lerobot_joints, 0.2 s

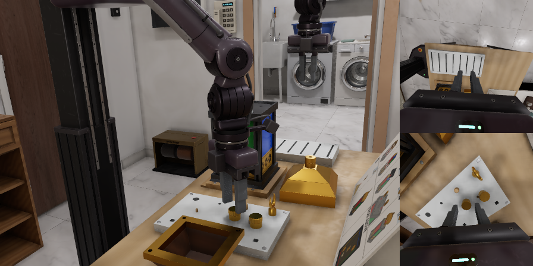R joints 72 24 -127 64 -43 2 -98, 496 -209 31, 0 0 -100, 82 -58 0, 40. L joints 96 40 -125 81 -59 9 43, 534 277 207, 0 0 -100, 100 0 0, 18. Torso joints 944. Base. Camera 758 -798 376, -47 83 -29, 88 47 -6
{"right_j1.pos": 72.4, "right_j2.pos": 23.9, "right_j3.pos": -126.8, "right_j4.pos": 64.4, "right_j5.pos": -43.4, "right_j6.pos": 2.0, "right_j7.pos": -97.7, "right_grip.pos": 36, "left_j1.pos": 96.0, "left_j2.pos": 39.5, "left_j3.pos": -125.3, "left_j4.pos": 81.5, "left_j5.pos": -59.4, "left_j6.pos": 8.7, "left_j7.pos": 42.8, "left_grip.pos": 16, "t1.pos": 944.0, "forward.pos": 0.0, "left.pos": 0.0, "turn_left.pos": 0.0}

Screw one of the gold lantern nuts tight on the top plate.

{"right_j1.pos": 69.6, "right_j2.pos": 21.9, "right_j3.pos": -127.2, "right_j4.pos": 60.0, "right_j5.pos": -41.7, "right_j6.pos": 2.8, "right_j7.pos": -98.6, "right_grip.pos": 36, "left_j1.pos": 96.0, "left_j2.pos": 39.5, "left_j3.pos": -125.3, "left_j4.pos": 81.5, "left_j5.pos": -59.4, "left_j6.pos": 8.7, "left_j7.pos": 42.9, "left_grip.pos": 16, "t1.pos": 944.1, "forward.pos": 0.0, "left.pos": 0.0, "turn_left.pos": 0.0}
